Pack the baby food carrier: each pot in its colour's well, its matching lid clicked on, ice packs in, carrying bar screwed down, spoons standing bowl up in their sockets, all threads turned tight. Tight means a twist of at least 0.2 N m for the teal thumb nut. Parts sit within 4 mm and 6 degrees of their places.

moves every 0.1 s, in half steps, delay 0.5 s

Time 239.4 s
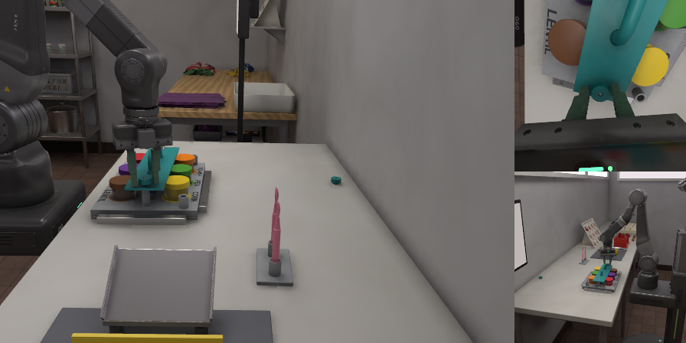C518 R442579463500600500591500542033e387449485

R500500500500506500500
R500500500500542500500
R500500500500582500500
R500500500500598500500
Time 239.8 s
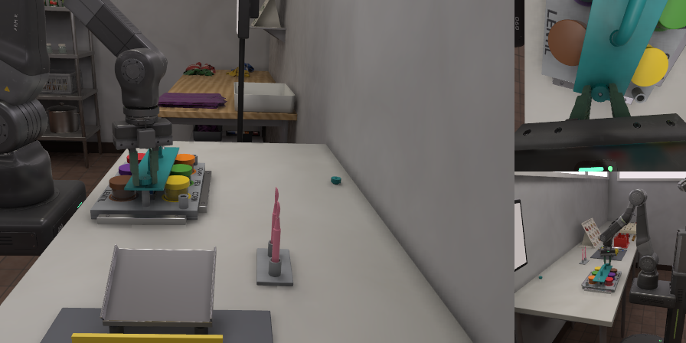C518 R442579463500600500591500542026e387449485

R498500500500600500500
R498500500500600500500
R498500500500600500500
R498500500500600500500
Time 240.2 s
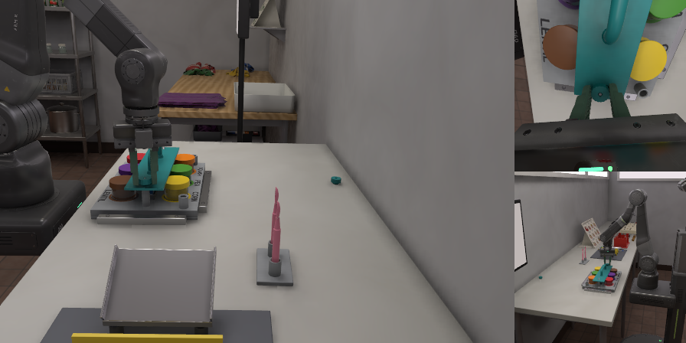C518 R442579463500600500599500511026e387449485

R498500500500602500500
R498500500500602500500
R498500500500600500500
R498500500500600500500
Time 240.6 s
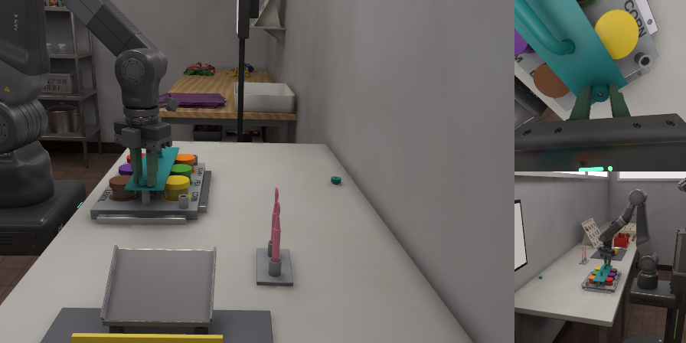C518 R442579463500600500580500440026e387449485

R498500502500600500500
R498500502500600500500
R498500502500600500500
R498500502500600500500
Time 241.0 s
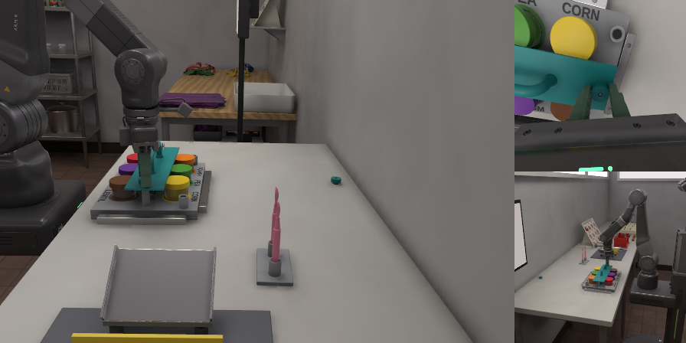C518 R442579463500600500516500401026e387449485

R498500502500602500500
R498500502500602500500
R498500502500600500490
R498500502500600500490
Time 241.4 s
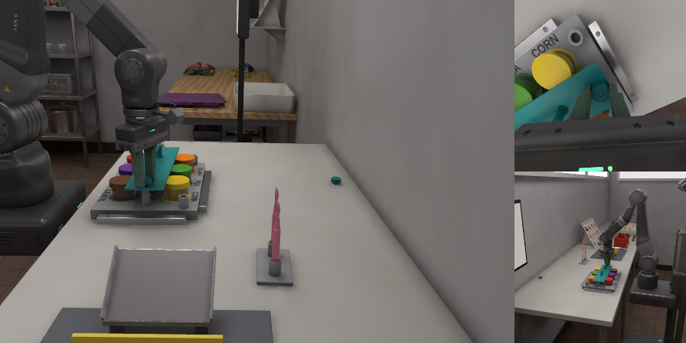C518 R442579463500600500443500418026e387449485

R498500502500600500490
R500500502500600500500
R500500502500598500500
R500500502500580500500
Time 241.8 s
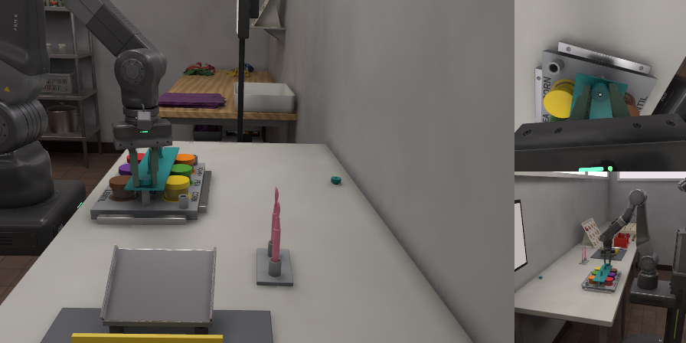C518 R442579463500600500402500480026e387449485

R500500502500562500500
R500500502500554500500
R500500502500554500500
R500500502500554500500
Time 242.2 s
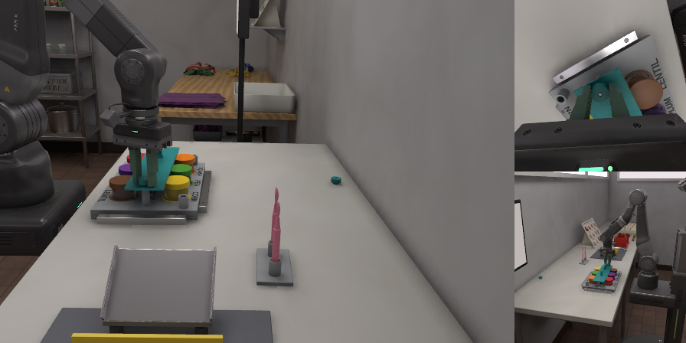C518 R442579463500600500415500553025e387449485

R498500500500554500500
R498500500500554500500
R498500502500552500500
R498500502500534500500
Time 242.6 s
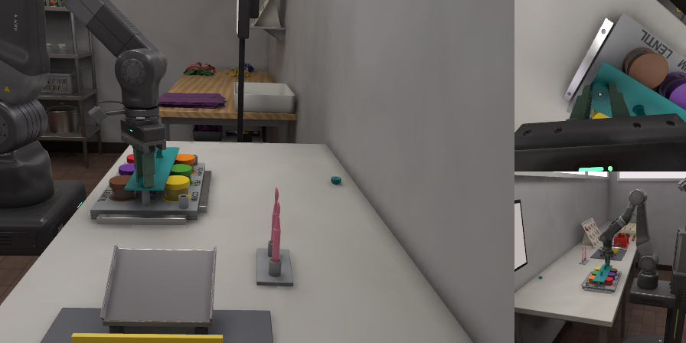C518 R442579463500600500445500584025e387449485

hold
hold
R498500502500504500510
hold
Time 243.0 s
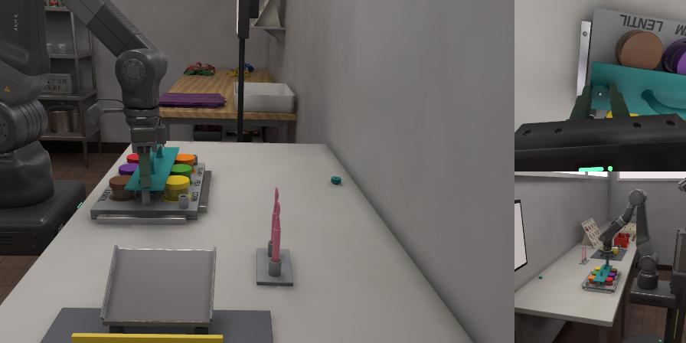C518 R442579463500600500481500598025e388449485

hold
hold
hold
hold
R500484500
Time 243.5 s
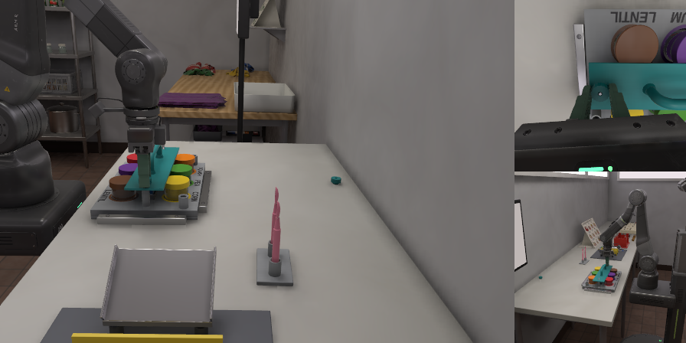C518 R442579463500600500486500599025e387449485

R504468503500498500515
R526464514500488498500
R553470528500478500500
R575486539500472500500
R588500547500468500500
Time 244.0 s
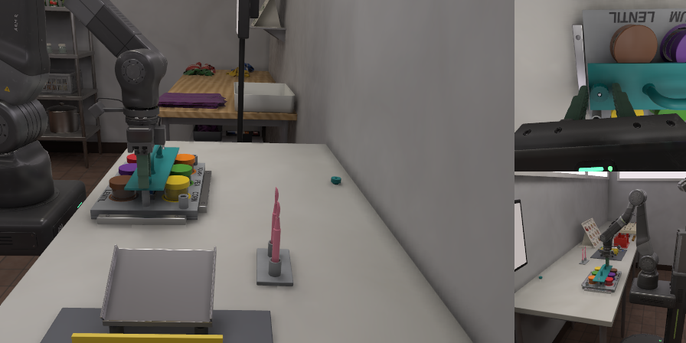C518 R442579463500600500487500599035e386449485

R594504550500464500500
R592504548500464500500
R592504548502464500500
R592506548502464498500
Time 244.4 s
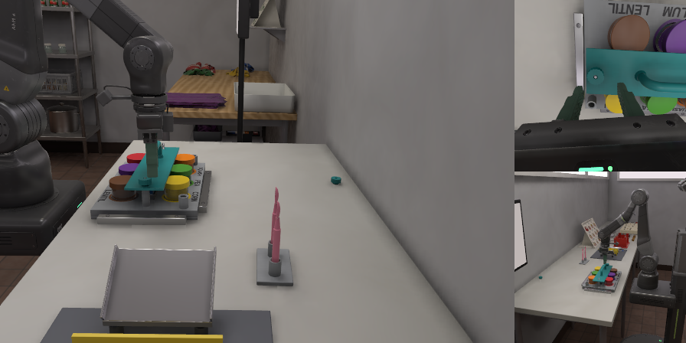C518 R450572468500600500476500597050e388449487

R592506550500464498500
R590504549500466498500
R590504548500466500500
R590504548500464500500
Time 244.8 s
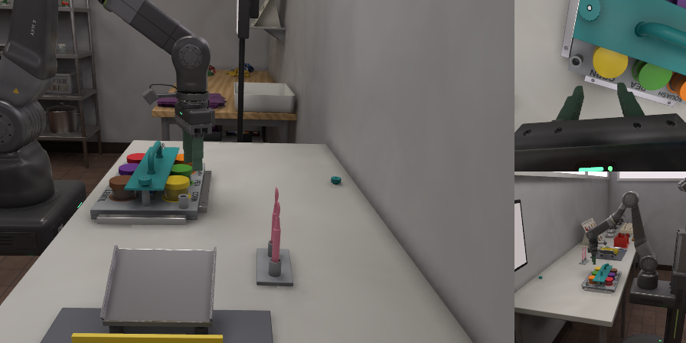C518 R470573478499600499451500587050e404455491

R592504548500464498500
R592504548502464498500
R590504548502464498500
R590504548500466498500
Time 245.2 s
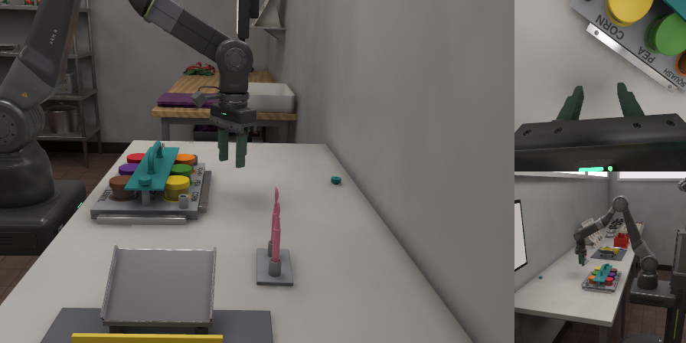C518 R491574489500600500429500571050e419462496

R590504549500466498500
R592504548500464500500
R592504548500464500500
R590506548500464498500
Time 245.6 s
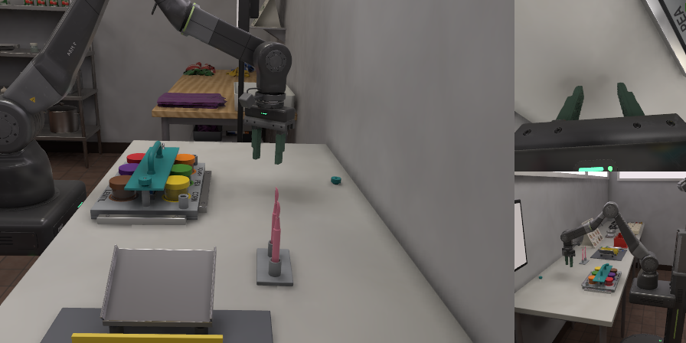C518 R512576500499600500412500548050e433473501

R586514545502466498500
R579526540502470498500
R558544529500478498500
R534554519500488498500
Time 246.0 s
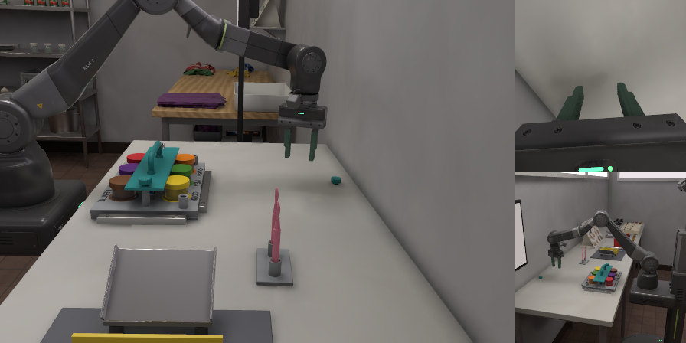C518 R533577510499600499403499523050e447490508

R515544508500494498500
R504530503
R498514500
hold
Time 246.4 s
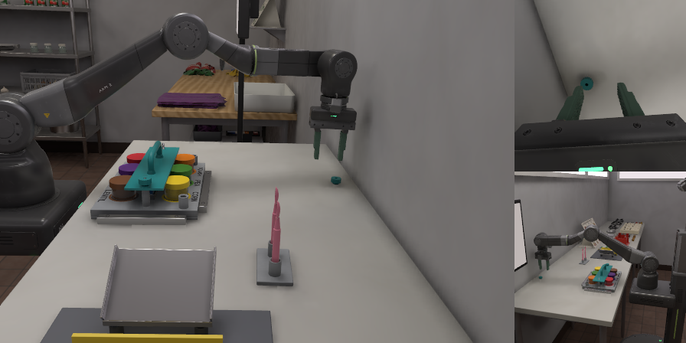C518 R551582520499600500400499499050e460516513

hold
R498498498
hold
hold
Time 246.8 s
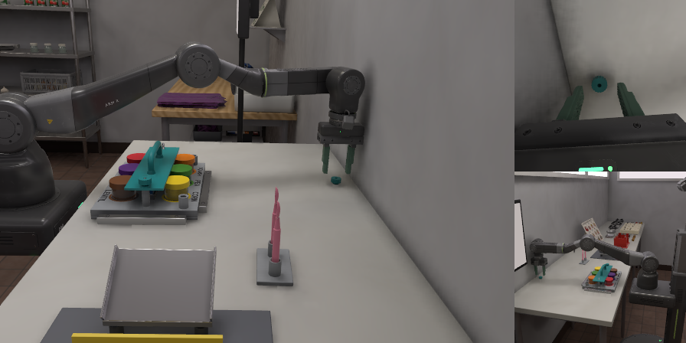C518 R554591522500600500400500494050e462522514

R498510500
R500524498
R500528498
R498520498
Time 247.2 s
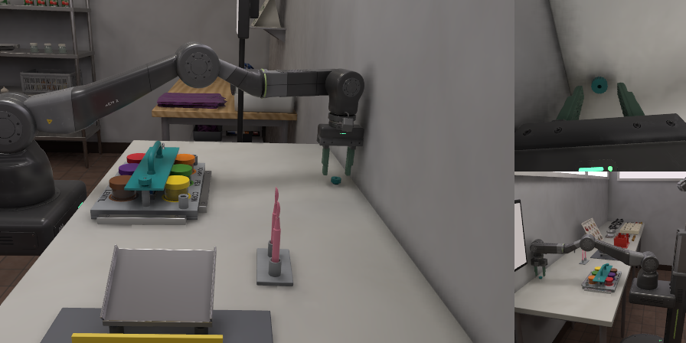C518 R554591522500600500400500495050e462522514

R496510499
hold
R498498500
R498498500500500500472
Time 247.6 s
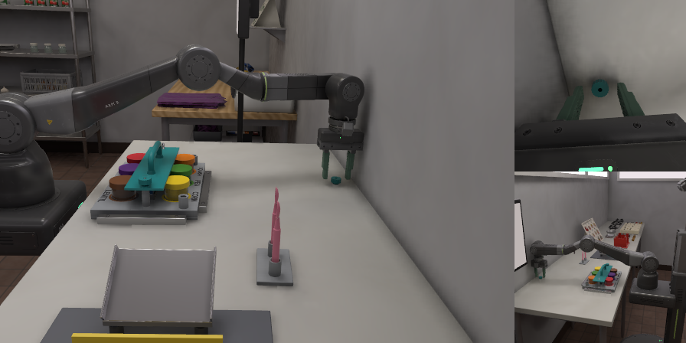C518 R555595521500600500400500495050e463524514

hold
hold
hold
hold
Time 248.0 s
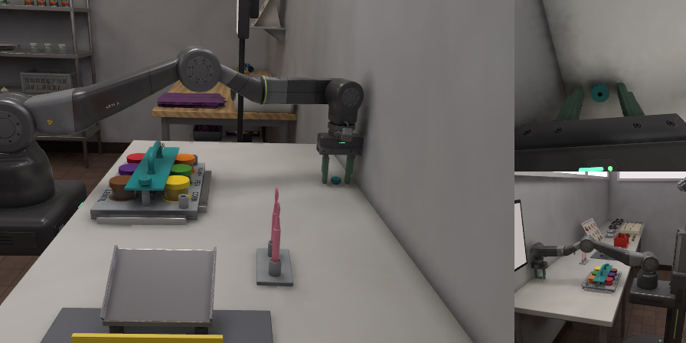C518 R554597522500600500400500495050e463524514

hold
hold
hold
hold
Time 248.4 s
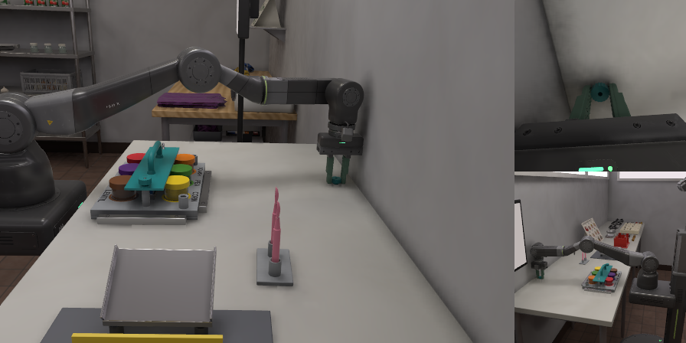C518 R554597522500600500400500495026e463525514

hold
R496498497
hold
R498496498
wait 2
R496478497
R492452499500498500500
R478426501500490500500
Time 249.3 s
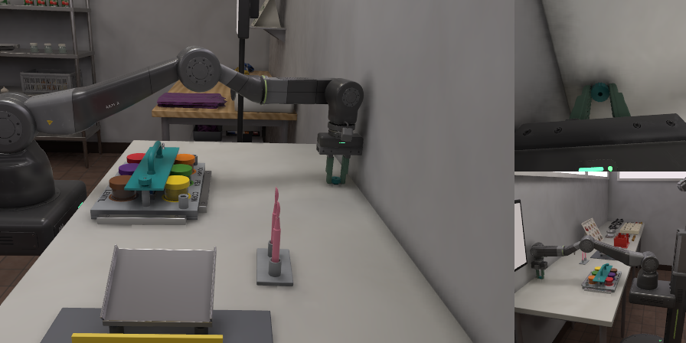C518 R554597521500600500400500495026e463524514

R459416502500480500500
R443424504500472500500
R431446504500466500500
R427468503500464500500
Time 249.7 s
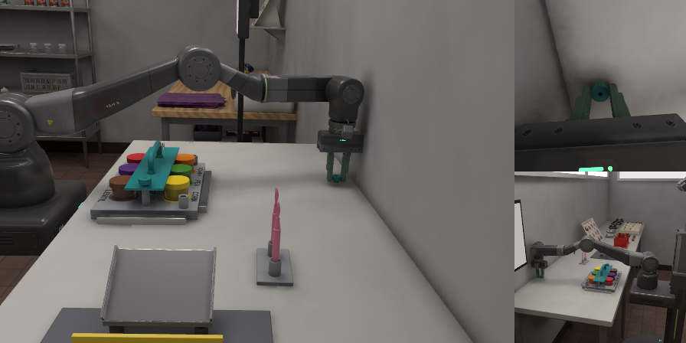C518 R554592521500600500400500494026e462522514

R425480503500462500500
R425486503500462502500
R427486503500464502500
R427488503502464500500
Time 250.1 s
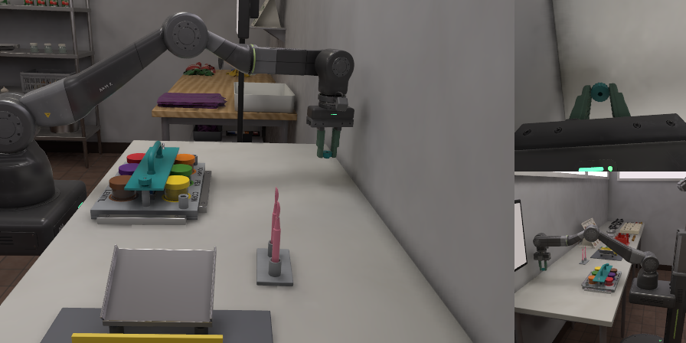C518 R543577522500600500403500474026e452500513

R426490505502462500500
R426488505500462502500
R426488505498464502500
R427490503500464500500
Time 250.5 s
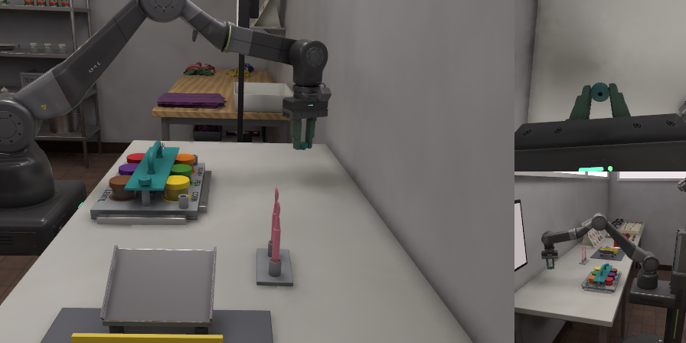C518 R527574523500600500415500448026e440483513

R427490503500464500500
R427488503500464500500
R426488505500462500500
R427488503500462502500
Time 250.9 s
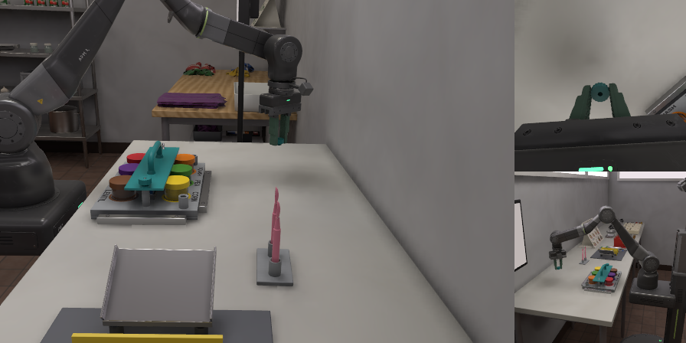C518 R511571525500600500433500426026e428472512

R427490503500464502500
R426490505500464500500
R427488503500464500500
R427488503500464502500
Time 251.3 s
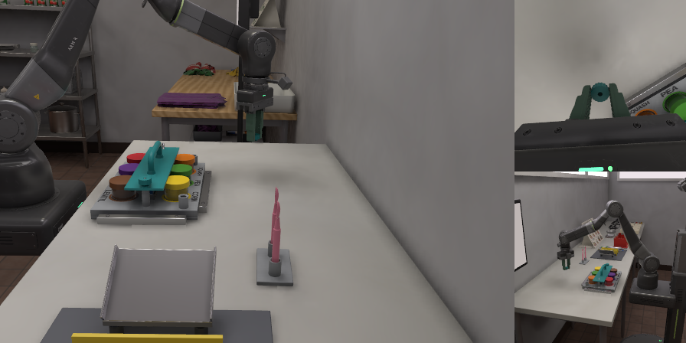C518 R495569526501600500457500410026e416463511

R427490503500464502500
R426490505500462500500
R427490503500462500500
R427490503500464500500
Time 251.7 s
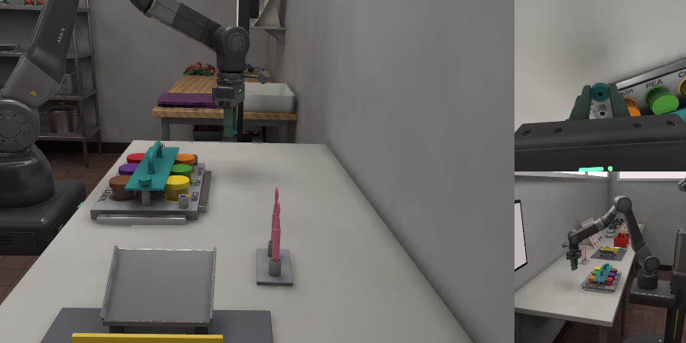C518 R479567527501600500483500401026e404457508

R427490503502464502500
R427488503500462502500
R428490506500464500500
R428494506500466500500
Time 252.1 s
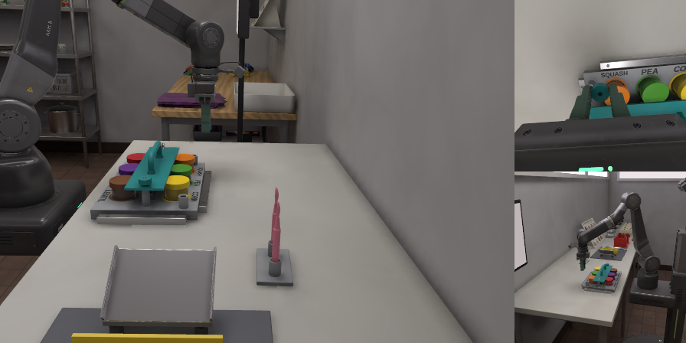C518 R463565528501600499512499401026e392452505

R435500503500468502500
R459510502500478502500
R482518499502490500500
R494514499
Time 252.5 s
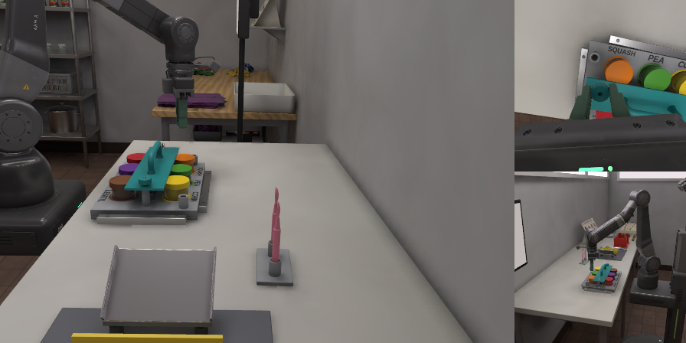C518 R447563530501600500539499408026e380448500

R498504500500500500500
hold
hold
R500498498
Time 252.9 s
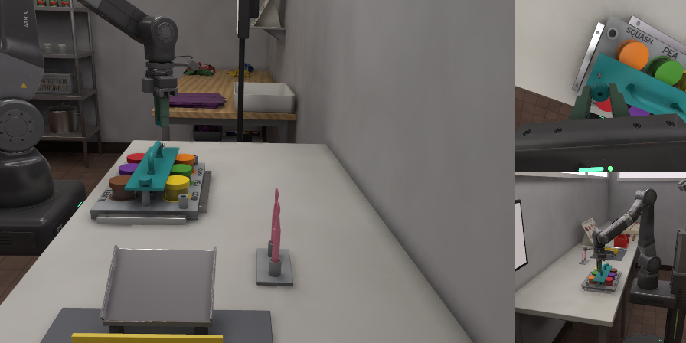C518 R437565530500600500554500416026e374447498

hold
R502500498
hold
R502500500
hold
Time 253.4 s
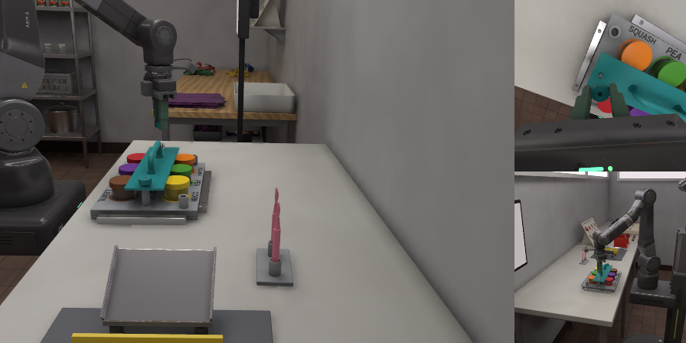C518 R437566530500600500554500416026e375447498

hold
hold
R500512498
R498528498
R498536498
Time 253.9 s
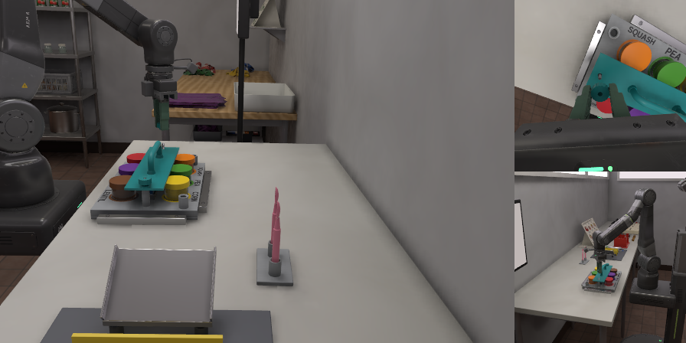C518 R438566530500600500554500416026e375447498

R500534500
R500526500
R498518498
R498514498
R500514498
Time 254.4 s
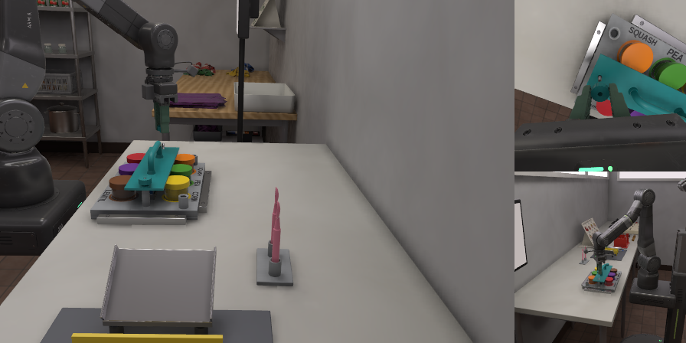C518 R438570530500600500554500416026e378448501

R500514500
R498514498
R498506498
R498502498
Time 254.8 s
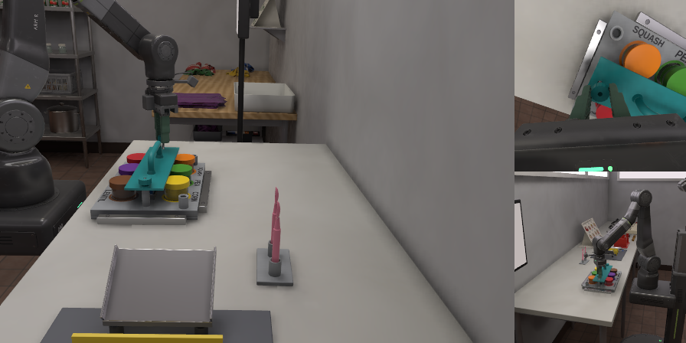C518 R438576530500600500554500416026e381449504

hold
hold
R498498498500544500500
R498498498500588500500
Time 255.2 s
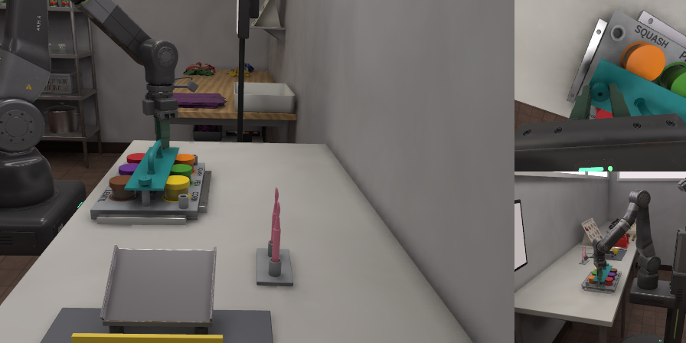C518 R438578530500600500554500416026e383450505

R498498498500604500500
R500498498500606500500
R501498496500606500500
R501498496500606500500
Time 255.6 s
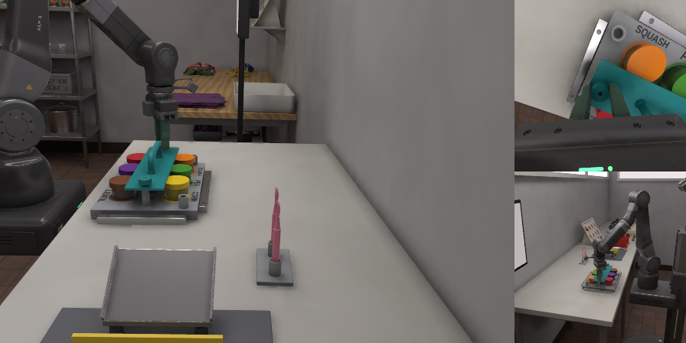C518 R438579530500600500551500414026e383450505

R499498496500606500500
R499498496500606500500
R499498496500606500500
R499498494500606500500
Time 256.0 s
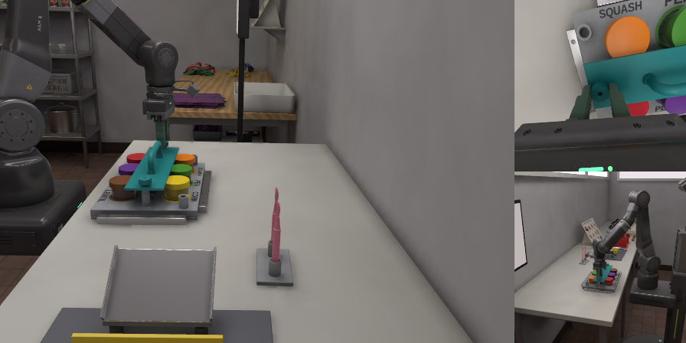C518 R438579531500600500476500403026e383450505

R499498494500606500500
R499498494500606500500
R497498493500606500500
R497498493498600500500
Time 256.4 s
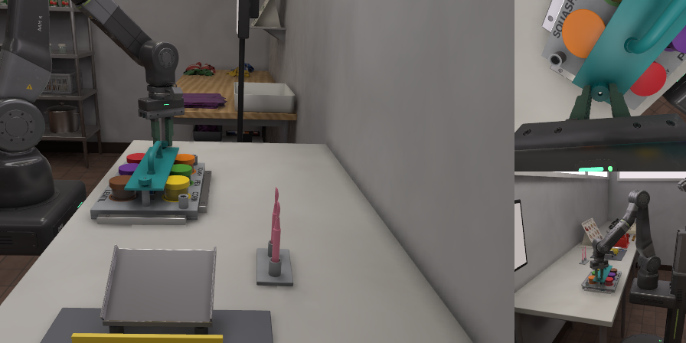C518 R438579531500600500414500449026e383450505

R497498493498562500500
hold
hold
hold
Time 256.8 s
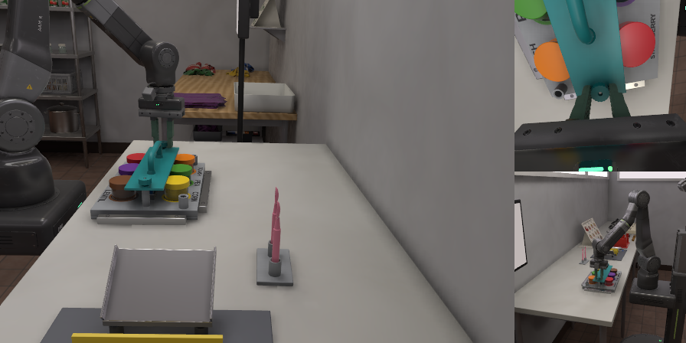C518 R438579531500600501403500526026e383450505

R497498495498502502510
R497498493498502502507
hold
R497498495500500500500
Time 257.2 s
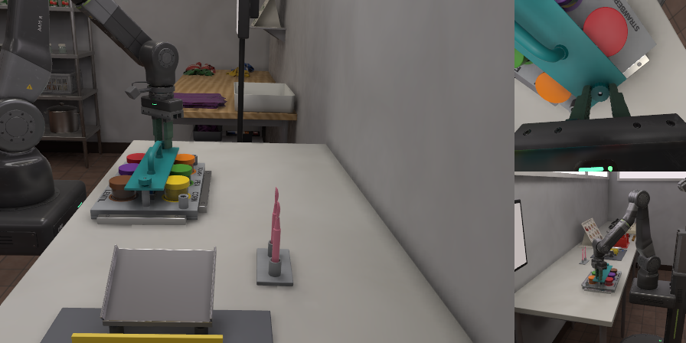C518 R438579531501600501419500559026e383450505

hold
R498498498
hold
R502498500
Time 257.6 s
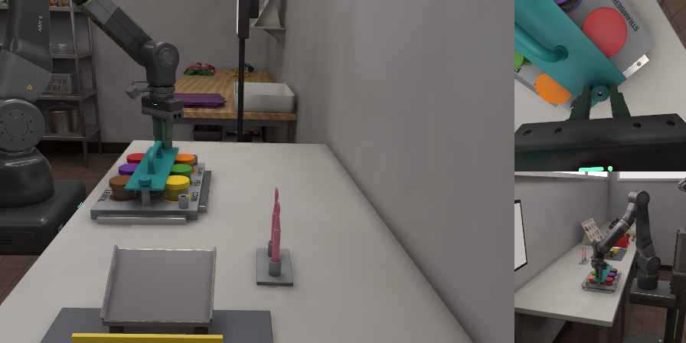C518 R438579531500600500420500559026e383450505

R504498501500476500500
R502498500500432500500
R500500500500402500500
R500500500500394500500
R500500500500394500500
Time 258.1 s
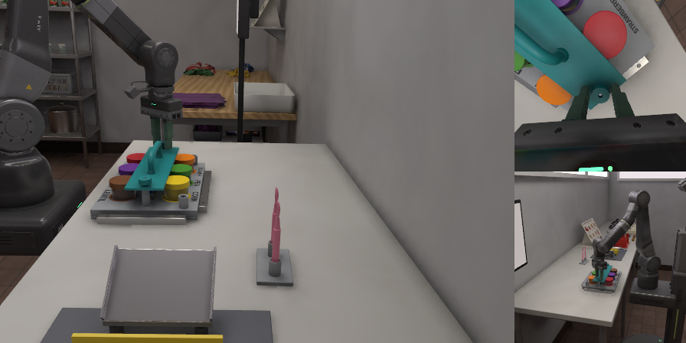C518 R438578530500600500420500559033e383450505

R498498498500392500500
R498498498500392500500
R498498498500392500500
R500500500500392500500
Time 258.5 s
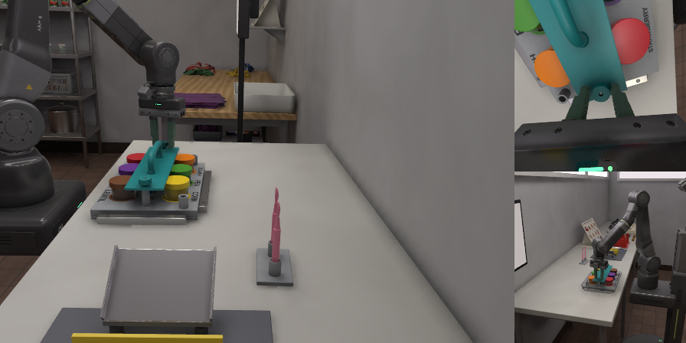C518 R438579531500600500400500499033e384450506

R500500500500394500500
R500500500500394500500
R498500498500392500500
R498500498500392500500
